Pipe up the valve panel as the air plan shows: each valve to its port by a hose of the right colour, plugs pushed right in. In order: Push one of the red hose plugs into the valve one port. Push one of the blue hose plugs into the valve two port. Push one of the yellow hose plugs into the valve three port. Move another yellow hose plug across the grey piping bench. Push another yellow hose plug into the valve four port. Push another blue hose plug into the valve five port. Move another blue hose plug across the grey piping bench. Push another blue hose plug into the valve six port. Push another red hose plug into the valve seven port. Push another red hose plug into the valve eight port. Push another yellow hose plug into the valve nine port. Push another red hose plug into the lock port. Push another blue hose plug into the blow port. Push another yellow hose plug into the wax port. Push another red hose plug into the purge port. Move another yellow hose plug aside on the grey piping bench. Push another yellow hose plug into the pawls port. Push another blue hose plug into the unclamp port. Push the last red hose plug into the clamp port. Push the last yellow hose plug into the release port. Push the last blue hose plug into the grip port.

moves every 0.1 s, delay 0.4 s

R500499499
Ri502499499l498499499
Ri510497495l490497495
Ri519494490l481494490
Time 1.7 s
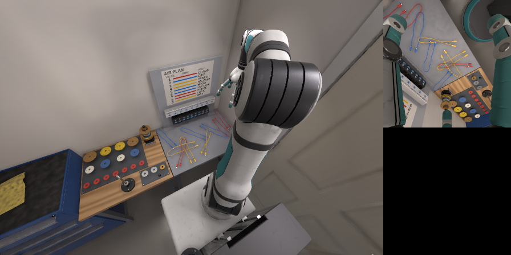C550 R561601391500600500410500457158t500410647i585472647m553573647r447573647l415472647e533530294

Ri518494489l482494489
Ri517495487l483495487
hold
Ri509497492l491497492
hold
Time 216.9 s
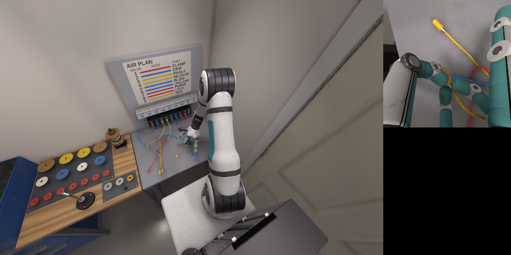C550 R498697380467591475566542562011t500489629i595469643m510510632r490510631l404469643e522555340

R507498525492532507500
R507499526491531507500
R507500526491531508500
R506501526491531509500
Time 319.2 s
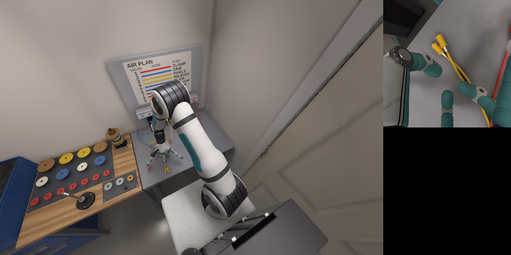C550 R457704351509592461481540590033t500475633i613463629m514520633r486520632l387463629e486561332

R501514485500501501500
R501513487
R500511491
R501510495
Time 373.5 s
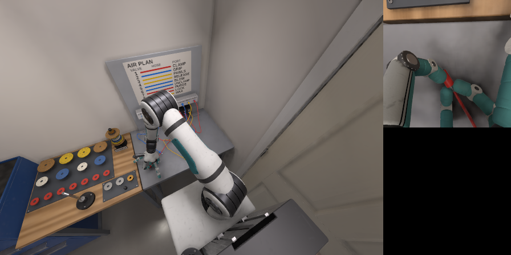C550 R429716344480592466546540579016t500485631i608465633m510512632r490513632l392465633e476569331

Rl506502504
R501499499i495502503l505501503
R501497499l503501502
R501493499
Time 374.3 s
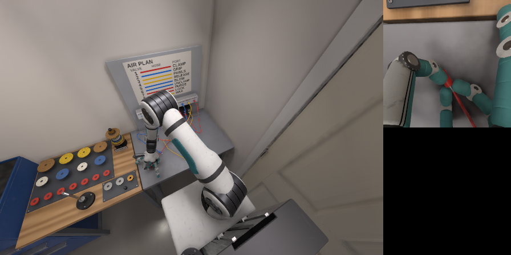C550 R429716344480592466546540579014t500486630i595469642m510512631r489512631l406469643e477569330

R501480500
R501482499
R501489499
R501496499499500500500
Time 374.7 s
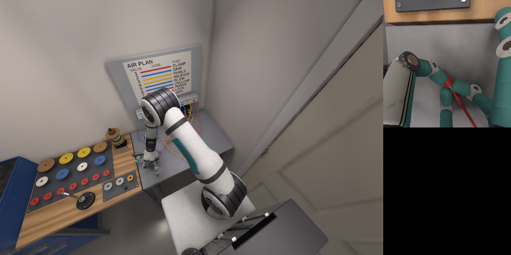C550 R429710344480592466546540579014t500486630i594470643m510512631r489512631l406470643e479564328

hold
hold
R503494502501502501500t500502499i499500501m497498498r503498498l501500501
R506488505502505501500i497500501l503501501
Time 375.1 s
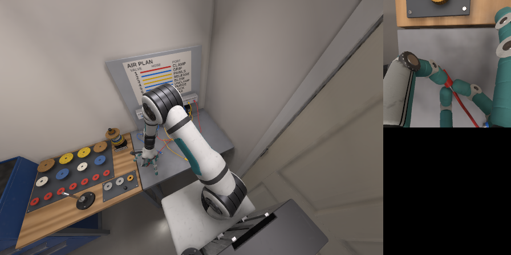C550 R429704344480592466546540579014t500486630i594470643m510512631r489512631l406470643e481561327

R509480509504510502500t500502499i497501501r504498498
R511474514506514503500l502501501
R513471518508518504500i498501501l502500501
R513471521509522504500
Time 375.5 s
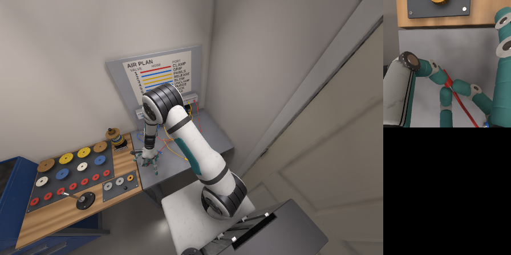C550 R430703345478592466548540578013t500487630i593470643m510511631r489512631l407470643e483559326

R512473524510524504500
R511477525510525504500
R510480527510526504500
R509482528511526503500
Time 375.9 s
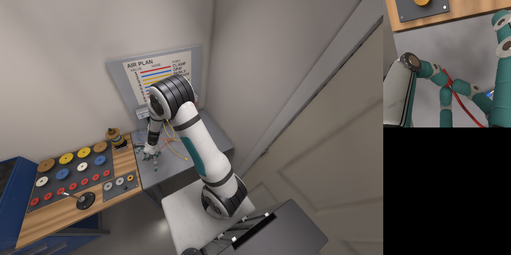C550 R434692352468593483564535568012t500489629i590471645m510511631r490511631l410471645e493547319

R507485529511526502500
R506487530510526502500
R505489531510526503500
R505491531510525504500
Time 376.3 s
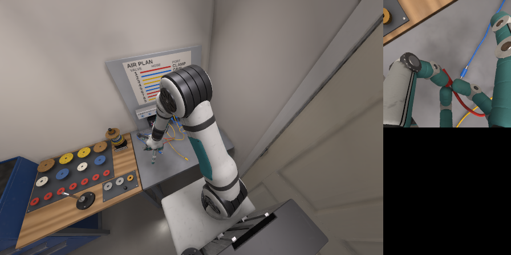C550 R438683363461592507582531547012t500489629i589471645m510511631r490511631l411471645e499542314

R505492532511525505500
R504492534511525505500
R503493535511525505500
R504494535511525504500
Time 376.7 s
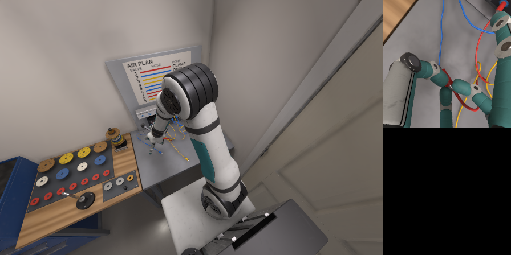C550 R441677379468586539595530511012t500489629i589471645m510511631r490511631l411471645e500540311

R504494536511523504500
R503493537510522505500
R503493536509520505500
R501494534508516504500
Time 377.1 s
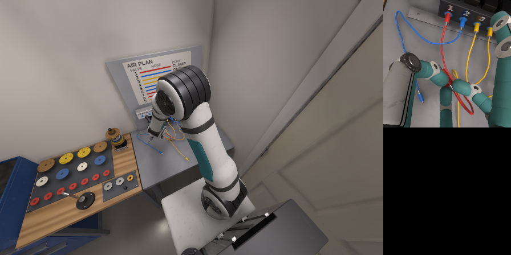C550 R443674394480578560592536484012t500489629i589471645m510511631r490511631l411471645e496542313

R498496529507512503500
R496498523505507502500
R495499515503503501500
R497499509
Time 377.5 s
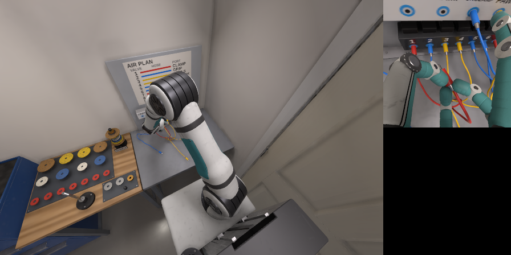C550 R446671412500566575578547458011t500489629i589471645m510511631r490511631l411471645e489550320

R499498504
hold
hold
R499498504499499501500
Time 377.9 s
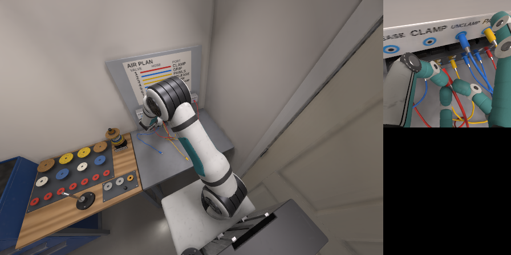C550 R444670421506562579572552454011t500489629i589471645m510511631r490511631l411471645e486554323

R497497508498498501500
R497497510498498501500
R497498509498498501500
R498498508499499501500
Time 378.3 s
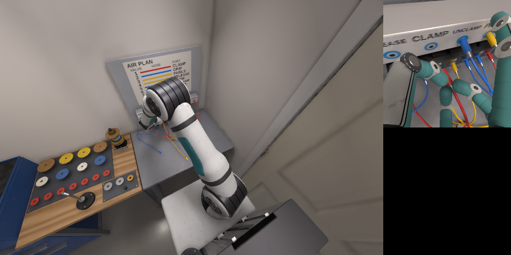C550 R444670422506561579572552454011t500489629i589471645m510511631r490511631l411471645e486555324

R498498506
R498498506
R498499505
R498498502
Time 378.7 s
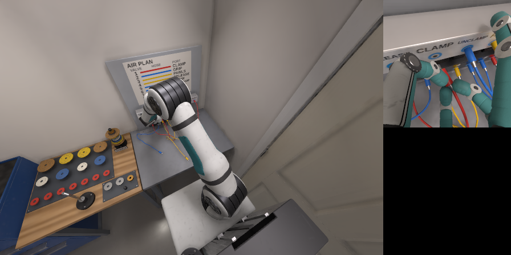C550 R442670426503564577573551455011t500489629i589471645m510511631r490511631l411471645e487555325

R496496500
R495495499t500501500m496497498r504498498
R495495499
R496496500
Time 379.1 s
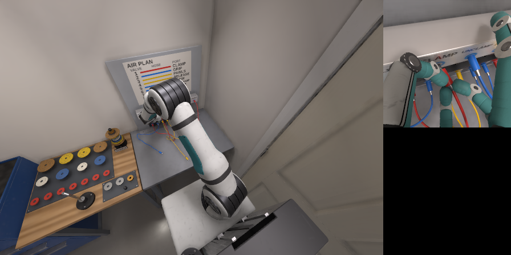C550 R440669429503564577573552455011t500489629i589471645m510511631r490511631l411471645e486557327

hold
hold
Rr504498498
hold
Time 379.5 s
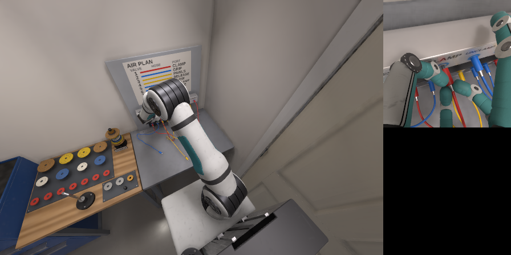C550 R438668429503564577573551455012t500490629i589471645m510513632r490511631l411471645e485557326

hold
hold
hold
hold
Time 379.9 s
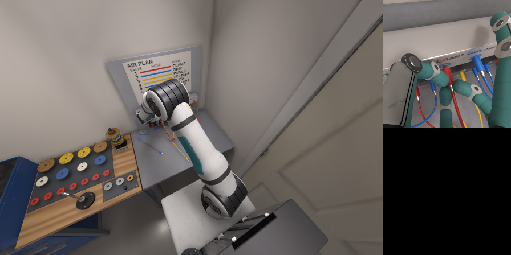C550 R438668429503564577573551454012t500490629i589471645m510513633r490511631l411471645e485557326

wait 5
Rt500501500i501500500m495494496r505497498
Rt500503498m494493494r506496496
R499497503t500503498m494492494r506495496
R498497506t500503499i499500500
R497497507
R497497509t500501500m494493495r507496497
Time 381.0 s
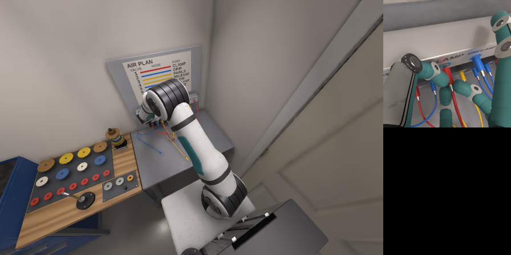C550 R438668429503564577573551454011t500490629i590471645m510513633r490510631l411471645e485557326

R497498509
R497498510t500500501m493492494
hold
Rm493491494r507495496
